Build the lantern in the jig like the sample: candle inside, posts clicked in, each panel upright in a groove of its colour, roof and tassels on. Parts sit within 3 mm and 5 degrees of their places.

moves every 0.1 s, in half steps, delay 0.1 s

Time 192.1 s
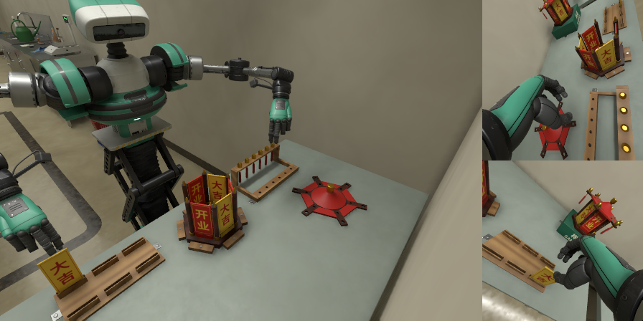C533 R384629349507600494577491437028t515525624i524568625m506568625r490541566l478539560e297554410 L530615459500600500513500599033t515478624i524429625m506429626r490460566l479461559e497579555

R497550497
R498532500
R500516500
hold
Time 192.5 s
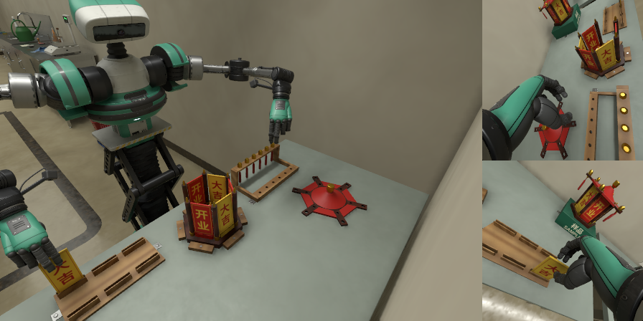C533 R382639348507600494573491432028t515525624i524568625m506568625r490541566l478539560e298556408 L530615459500600500513500599033t515478624i524429625m506429626r490460566l479461559e497579555

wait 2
Rt500501500i500499500m500498500
Rt500504500i500497500m500496500
Rm500496500
Ri500496500m500496500
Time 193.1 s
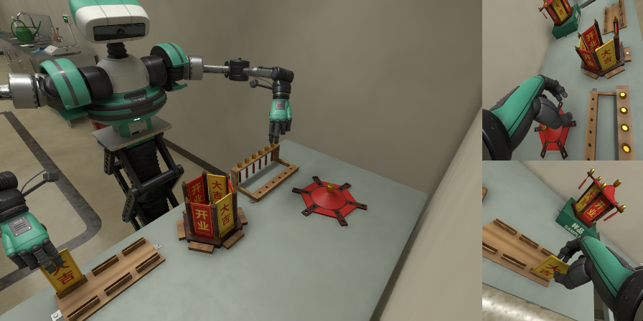C533 R382640348507600494573491433025t515526624i524567625m506566625r490541566l478539560e298557408 L530615459500600500513500599033t515478624i524429625m506429626r490460566l479461559e497579555

Rt500503500i500496500m500496500
Rm500496500
Rt499503500i500496500m500496500
Rt499503500i500496500m500496500
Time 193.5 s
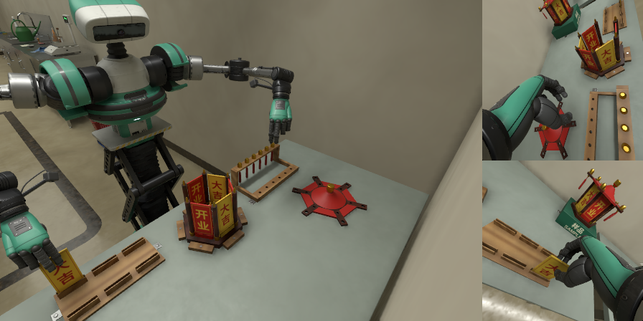C533 R382640348507600494573491433017t516530624i524563625m506561625r490541566l478539560e298557408 L530615459500600500513500599033t515478624i524429625m506429626r490460566l479461559e497579555

Rt500503500i500496500m500495500
Rt500503500i500496500m500495500
Rt500503500i500496500m500495500
Rt500503500i500496500m500495500
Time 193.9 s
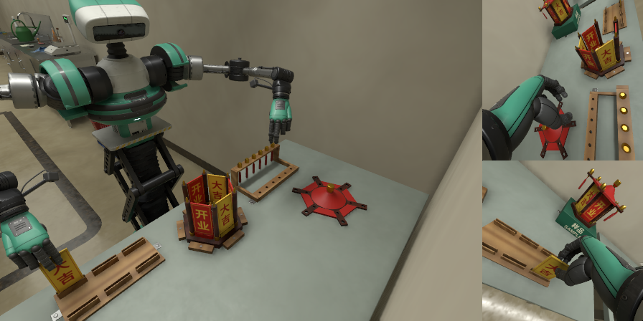C533 R382640348507600494573491433008t515534624i524558625m506556625r490541566l478539560e298557408 L530615459500600500513500599033t515478624i524429625m506429626r490460566l479461559e497579555

Rt500503500i500496500m500496500
Rt500504500i500496500
Rt500499500m500499499
Rt502517494i498493497m499491495r500500498l501501499
